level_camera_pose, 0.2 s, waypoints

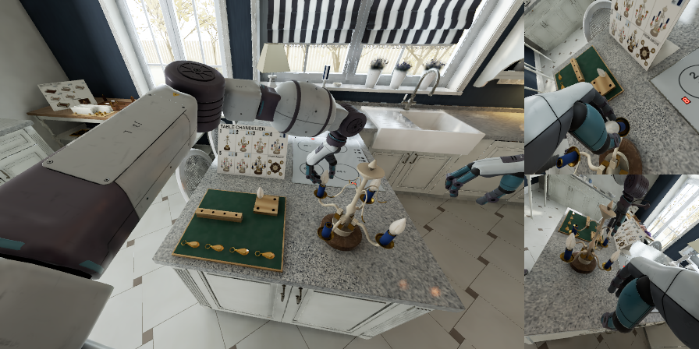R 677 417 398, 0 100 0, -82 1 57, 46, tips 21 25 153, 30 91 154, 6 92 154. L 258 467 554, 41 91 -8, 89 -42 -16, 27, tips 22 -35 153, 30 -82 155, 6 -82 154. Base. Head 13 40. Camera 696, 0 64 77, 100 0 0
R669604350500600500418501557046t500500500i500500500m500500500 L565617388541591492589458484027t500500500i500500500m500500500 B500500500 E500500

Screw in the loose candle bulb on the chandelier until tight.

Ri500499500 L565617388533590472570457443011t501481495i500515496m500506498 E499500
